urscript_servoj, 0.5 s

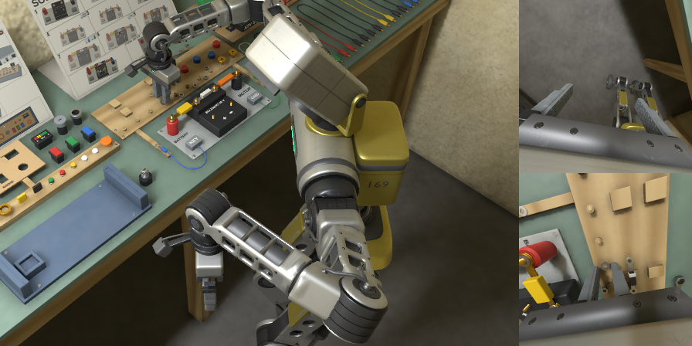R joints 81 73 -89 96 -93 82 -22, 425 -409 900, 0 0 -100, 71 -71 0, 22. L joints 1 115 23 125 -56 93 -139, 293 312 1115, 0 0 -100, 0 -100 0, 110. Torso joints 410. Base. Camera 278 1031 2279, -6 -64 -76, -100 5 4
servoj([1.4077, 1.2773, -1.5490, 1.6694, -1.6301, 1.4396, -0.3903]) # right
rq_move(204) # right
servoj([0.0205, 2.0090, 0.3943, 2.1891, -0.9773, 1.6235, -2.4220]) # left
rq_move(0) # left
set_torso([0.410])
set_base([0.000, 0.000, 0.0000])

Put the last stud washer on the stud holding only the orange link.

servoj([1.3872, 1.2730, -1.5565, 1.6659, -1.6388, 1.4135, -0.3885]) # right
